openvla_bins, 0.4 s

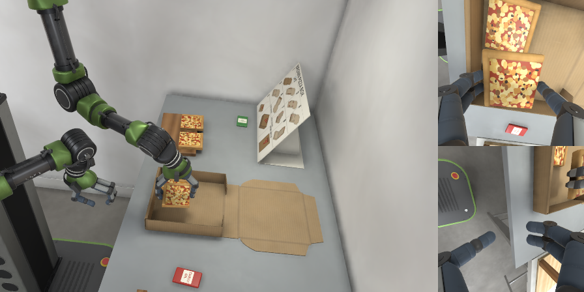R -366 180 1155, 37 73 58, 93 -26 -28, 45, tips 0 -32 130, 12 31 131, -12 31 131. L -141 159 1222, -9 76 65, 99 4 9, 86, tips 0 51 145, 12 -51 147, -12 -52 146. Base. Camera 1828, 9 -76 -64

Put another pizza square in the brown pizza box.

128 128 128 128 128 128 92 128 128 128 128 128 128 128 128 128 124 158 145 128 133 133 143 128 128 128 128 128 128 128 128 128 128 128 128
